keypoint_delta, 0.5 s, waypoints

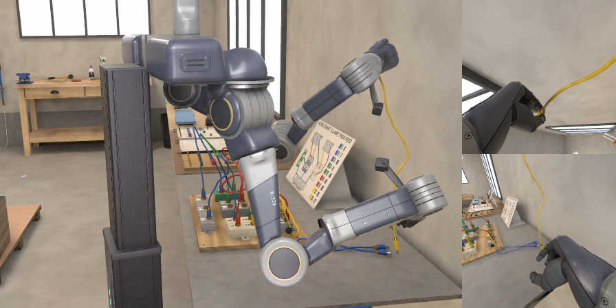R 351 450 1121, -41 76 51, 66 -14 73, 14, tips 15 26 124, 15 67 125, 6 44 74, -10 41 66, -22 39 60. L 384 101 1400, -10 7 99, -93 36 -12, 1, tips 13 -36 124, 16 -58 126, 7 -45 62, -10 -43 55, -22 -42 50. Base. Camera 1524, 0 25 97, 100 1 0

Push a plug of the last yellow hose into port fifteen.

R500500500503499503497501497t500500500i500500500m500500500r500500499l500499499 L500497500505496500497499499t507466484i507534482m500500500r500501501l500500500 B500500500
